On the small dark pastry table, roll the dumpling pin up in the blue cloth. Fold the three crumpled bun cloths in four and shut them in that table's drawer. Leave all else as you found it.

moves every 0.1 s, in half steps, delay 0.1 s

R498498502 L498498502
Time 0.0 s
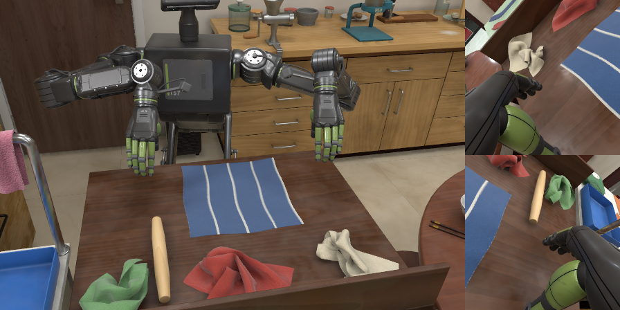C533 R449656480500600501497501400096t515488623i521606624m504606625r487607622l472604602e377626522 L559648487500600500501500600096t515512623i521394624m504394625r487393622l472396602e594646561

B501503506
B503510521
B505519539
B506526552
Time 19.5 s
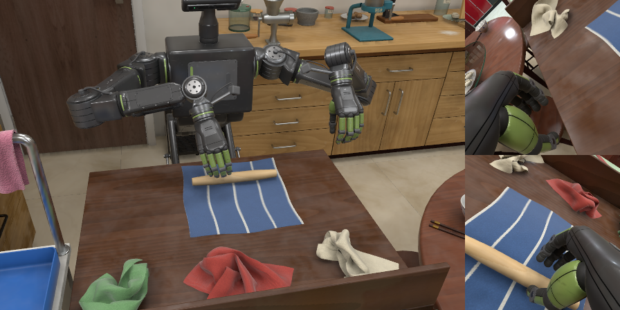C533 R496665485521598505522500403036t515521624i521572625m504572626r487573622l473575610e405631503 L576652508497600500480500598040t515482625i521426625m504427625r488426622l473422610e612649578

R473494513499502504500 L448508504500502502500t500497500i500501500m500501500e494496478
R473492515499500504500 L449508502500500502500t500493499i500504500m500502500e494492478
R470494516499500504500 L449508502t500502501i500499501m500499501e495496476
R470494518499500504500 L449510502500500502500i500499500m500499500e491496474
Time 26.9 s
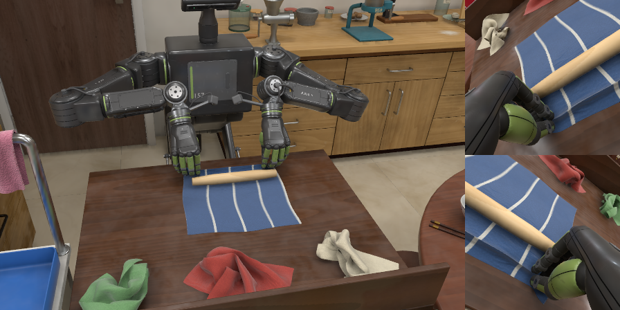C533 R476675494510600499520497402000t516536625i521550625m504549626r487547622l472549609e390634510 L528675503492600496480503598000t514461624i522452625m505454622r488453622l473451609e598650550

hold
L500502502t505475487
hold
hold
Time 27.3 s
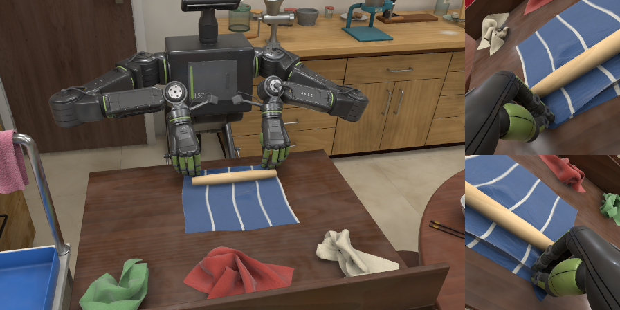C533 R476676494510600499520497402000t516540625i522553626m504549625r487547622l472549609e390635510 L528675503492600496480503598000t513455623i522456624m505451624r488453622l473451609e598650550

hold
R500502500 L500500500
R500496498 L500496498
R502490492502502502500 L501490494502500500500m500507497
R502482490 L501482494
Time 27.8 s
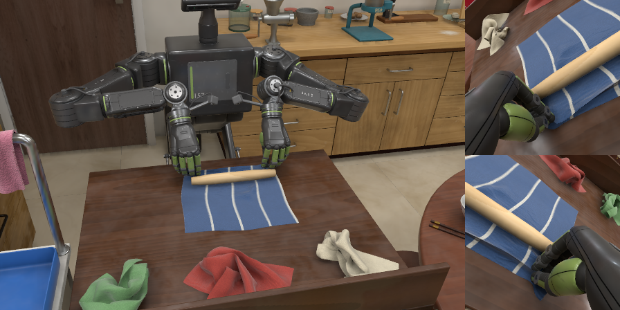C533 R476675494509600500520498402000t517541625i522553626m504548625r487547622l472549609e390634510 L528675503492600496480503598000t513455623i522456624m505451624r488453622l473451609e598650550

R502478490502500500500 L501478494502500500500
R500478492504500501500 L501478494502500500500
R500482492 L501484496
R501488496 L501488496
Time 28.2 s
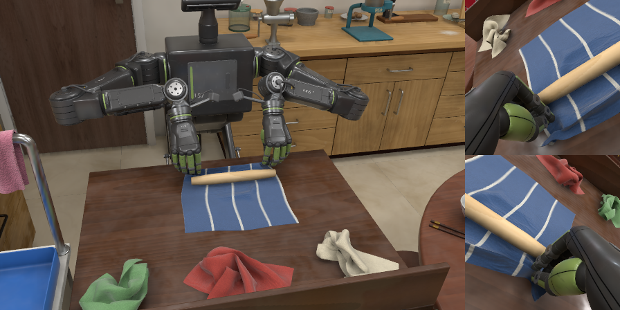C533 R476672491508600502519500402000t517541625i522553626m504548625r487547622l472549609e391632509 L529671501492600498480501598000t513454622i522456623m504451624r488453622l473451609e597648549

Lt505482492i498506497m501505498r500496500l500497500
Ll500496500
R500498500 Lt505483492
Lt504490496i499504498m500504498
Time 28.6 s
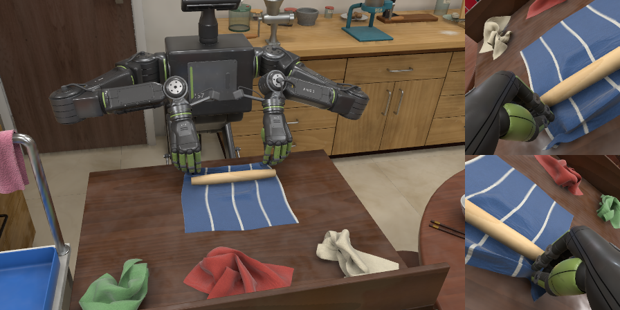C533 R476670491508600502519500402000t517541625i522553626m504548625r487547622l472549609e391631509 L529670500492600498480500598000t512454622i521454624m504450625r488450622l473449609e597647548

Lt503491496i500503499m500503499
Lt502496498i501500500m500501500
L499498504500502500500t502503499i501494501m499495501r500495500l499495500
L499498504500504498500t501516501i502483503m499486502r500486501l499486501
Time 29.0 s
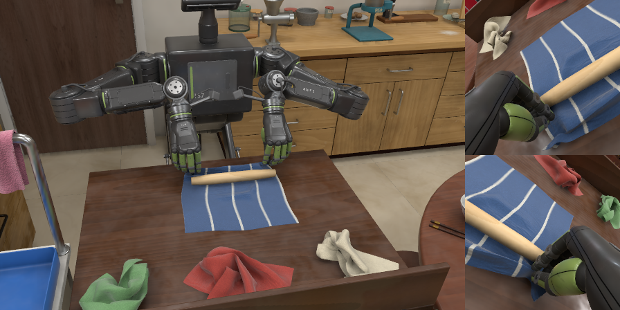C533 R476670491508600502519500402000t517541625i522553626m504548625r487547622l472549609e391631509 L529670500492600498480500598000t512454622i522453625m503449625r488449622l473447609e597647549

L497498505500506498500t501524501i501474502m499477502r500482500l499481500
L497498505499506496500t501522502i501480501m501484500r500488499l501485500
L497498505499508496500i500486499m501491499r500491499l501491499
L497500505499510496500t501504500i499494499r500495500
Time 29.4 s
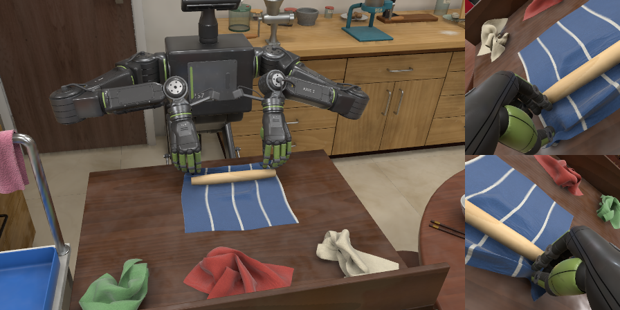C533 R476671491508600502519500402000t517541625i522553626m504548625r487547622l472549609e391631509 L528670501493600498484501599029t513476624i523433627m503429627r487432622l472429610e597647549

L496500507499510496500
L494500507499508496500t501500500
L494500507499508496500i499500499
L495500505499510496500
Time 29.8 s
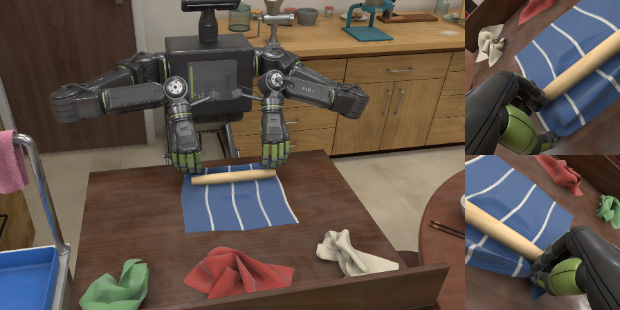C533 R476671491508600502519500402000t517541625i522553626m504548625r487547622l472549609e391631509 L528670502496600498491502600037t514480624i522427626m503427626r487428622l472425609e597646549

L497500505499510496500t501499500m501501499
L497502505499508496500i499500500
L497510505
L497516505
